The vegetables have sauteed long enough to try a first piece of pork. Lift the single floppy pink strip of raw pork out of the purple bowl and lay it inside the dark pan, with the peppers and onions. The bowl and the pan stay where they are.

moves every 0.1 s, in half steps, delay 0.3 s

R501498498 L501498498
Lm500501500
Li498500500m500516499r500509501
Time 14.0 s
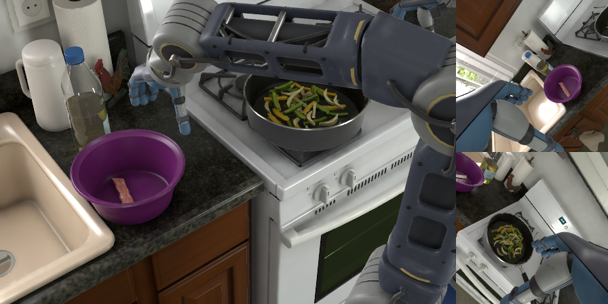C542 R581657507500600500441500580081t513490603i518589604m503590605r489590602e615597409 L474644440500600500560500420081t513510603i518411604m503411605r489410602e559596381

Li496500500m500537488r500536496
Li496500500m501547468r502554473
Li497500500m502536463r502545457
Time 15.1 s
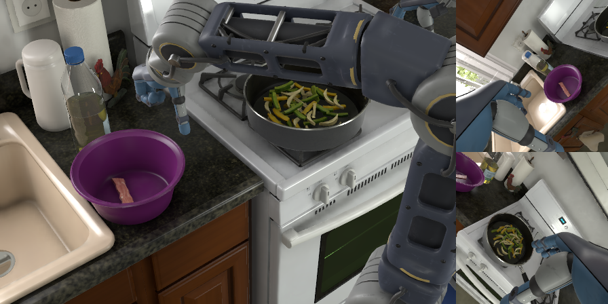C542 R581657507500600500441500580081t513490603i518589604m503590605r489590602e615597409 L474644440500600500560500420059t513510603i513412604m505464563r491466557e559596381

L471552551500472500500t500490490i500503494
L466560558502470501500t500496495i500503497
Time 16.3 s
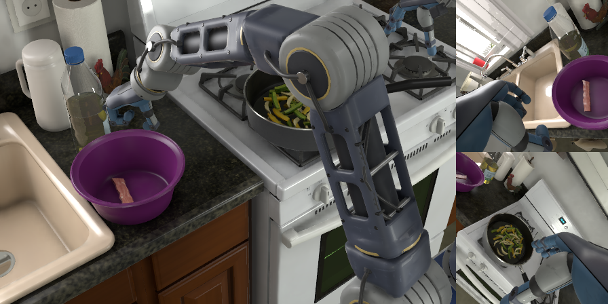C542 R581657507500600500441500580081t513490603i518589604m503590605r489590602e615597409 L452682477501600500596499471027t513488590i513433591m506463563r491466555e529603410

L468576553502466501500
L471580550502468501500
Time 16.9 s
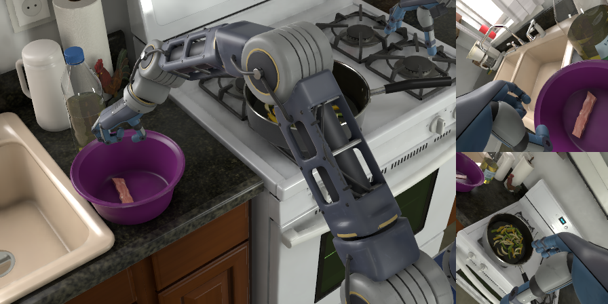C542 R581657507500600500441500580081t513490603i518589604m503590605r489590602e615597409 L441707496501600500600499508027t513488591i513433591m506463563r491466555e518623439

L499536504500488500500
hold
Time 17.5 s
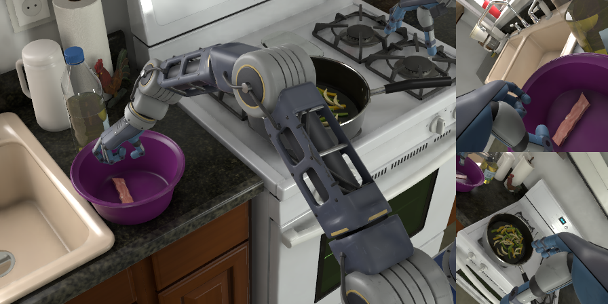C542 R581657507500600500441500580081t513490603i518589604m503590605r489590602e615597409 L439722500500600500597500526027t513488591i513433591m506463563r491466555e515639451

L500528500
L499546502
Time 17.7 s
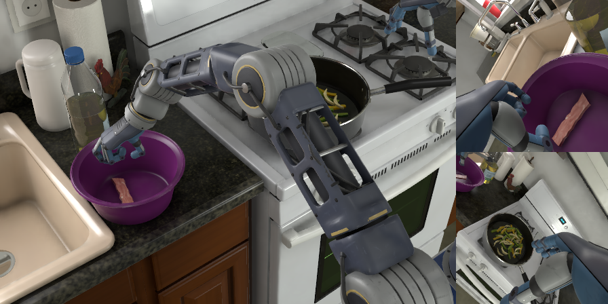C542 R581657507500600500441500580081t513490603i518589604m503590605r489590602e615597409 L439722500500600500597500526027t513488591i513433591m506463563r491466555e515639451

L497558503
L497564503
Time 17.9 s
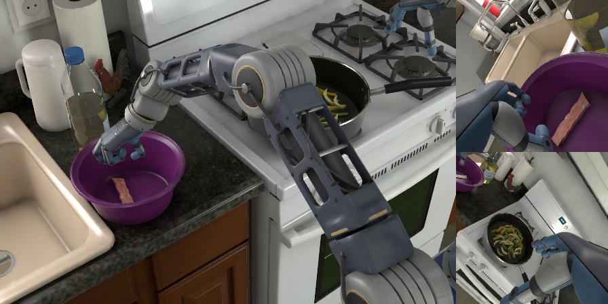C542 R581657507500600500441500580081t513490603i518589604m503590605r489590602e615597409 L439724500500600500597500526027t513488591i513433591m506463563r491466555e515639452

L499564502
L502558501
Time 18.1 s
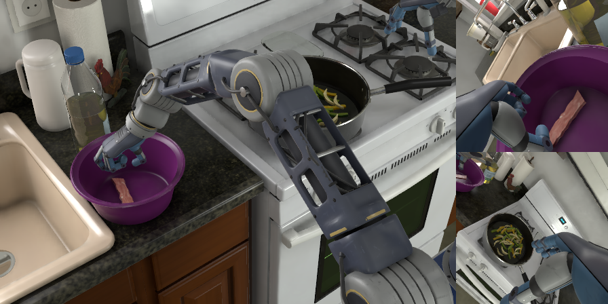C542 R581657507500600500441500580081t513490603i518589604m503590605r489590602e615597409 L438729501500600500597500526027t513488591i513433591m506463563r491466555e514642453

L500550500
L500542500
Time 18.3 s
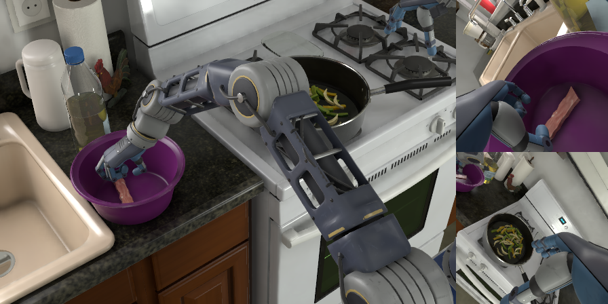C542 R581657507500600500441500580081t513490603i518589604m503590605r489590602e615597409 L438737501500600500597500526027t513488591i513433591m506463563r491466555e513647455

L501536498
L503528499
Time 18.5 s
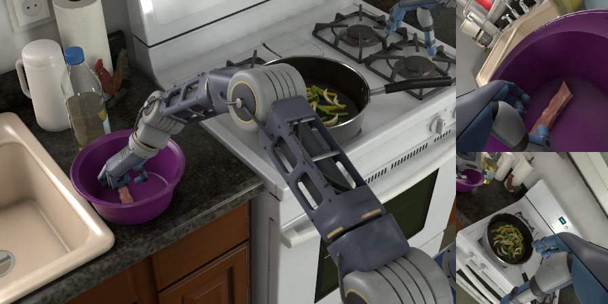C542 R581657507500600500441500580081t513490603i518589604m503590605r489590602e615597409 L438743501500600500597500526027t513488591i513433591m506463563r491466555e512651457

L503520499
L501512498
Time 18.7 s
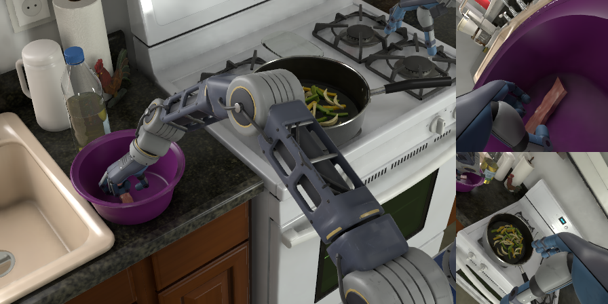C542 R581657507500600500441500580081t513490603i518589604m503590605r489590602e615597409 L438748501500600500597500526027t513488591i513433591m506463563r491466555e512655458

L501504498
hold
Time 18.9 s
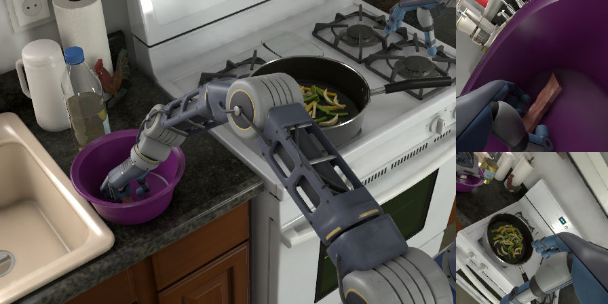C542 R581657507500600500441500580081t513490603i518589604m503590605r489590602e615597409 L438751501500600500597500526027t513488591i513433591m506463563r491466555e512657459

hold
hold
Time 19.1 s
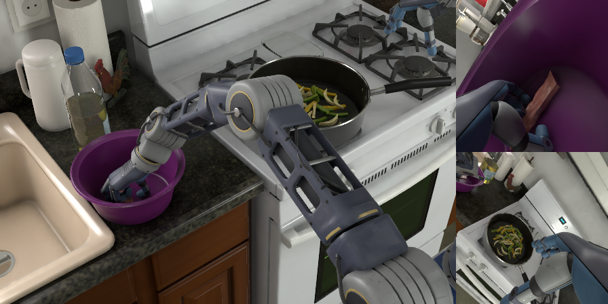C542 R581657507500600500441500580081t513490603i518589604m503590605r489590602e615597409 L438752501500600500597500526027t513488591i513433591m506463563r491466555e512658460

hold
Li500500501
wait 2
L503502499t501494500i501507500
L503506497t501488500i501512500
L503506499i501512500
L503506499t501492500i501505501
Li501504501
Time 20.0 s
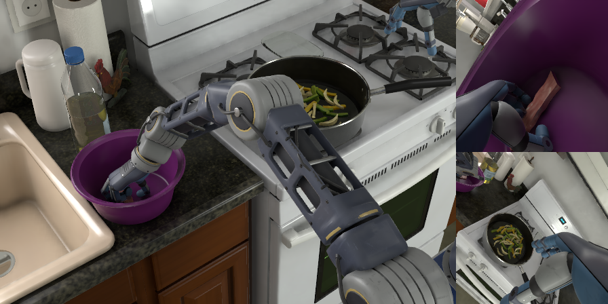C542 R581657507500600500441500580081t513490603i518589604m503590605r489590602e615597409 L438752501500600500597500526023t513486591i514436591m506463563r491466555e512658460

Lt501496500i500503501
Lt500503500i500502500
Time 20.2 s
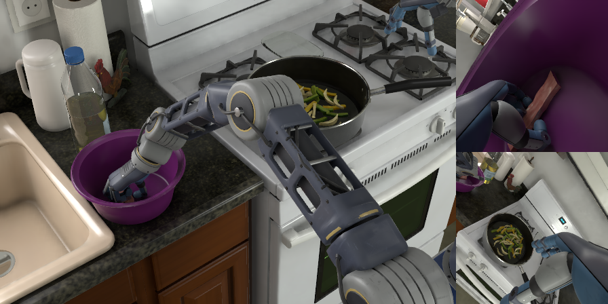C542 R581657507500600500441500580081t513490603i518589604m503590605r489590602e615597409 L438752501500600500597500526014t514479590i514443591m506463563r491466555e512658460

Lt500501499i500505499m500500498r500500499
Lt500498498i501507498m500500497r500500497
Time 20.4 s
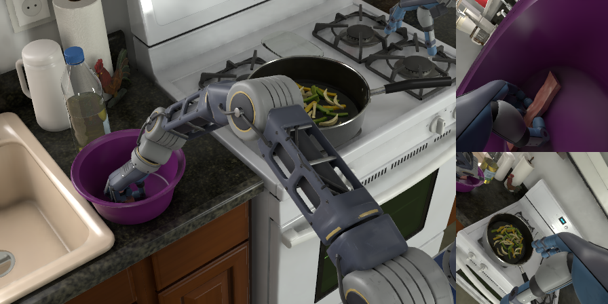C542 R581657507500600500441500580081t513490603i518589604m503590605r489590602e615597409 L438752501500600500597500526010t514477590i515445591m506463563r491466555e512658460

Lt500496499i501507498
Li501506499m500500497
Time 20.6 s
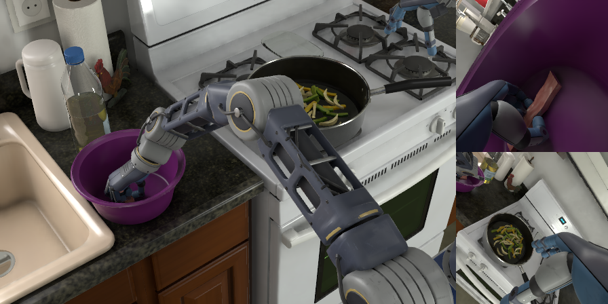C542 R581657507500600500441500580081t513490603i518589604m503590605r489590602e615597409 L438752501500600500597500526009t514476590i515446591m506463563r491466555e512658460

Lt501496499i501505499m500500497r500500498
Lt501496499i501505499r500500498
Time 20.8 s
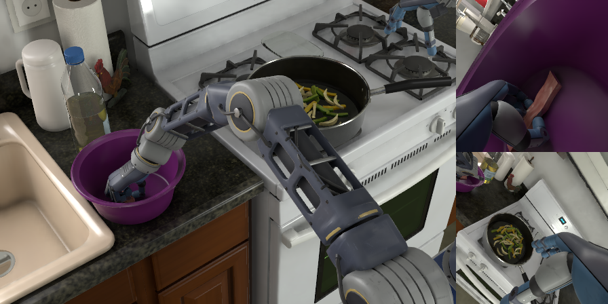C542 R581657507500600500441500580081t513490603i518589604m503590605r489590602e615597409 L438753501500600500597500526007t514476589i515450590m506463560r491466553e512659460

Lt501495499i501505499m500500497r500500498
Lr500500498
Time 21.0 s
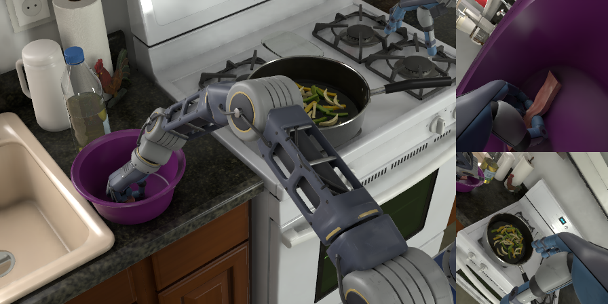C542 R581657507500600500441500580081t513490603i518589604m503590605r489590602e615597409 L438753501500600500597500526005t514475589i516451590m506463559r491466552e512659460

Li500505499m500500498r500499498
Lt500495499i500505499m500500498r500499498
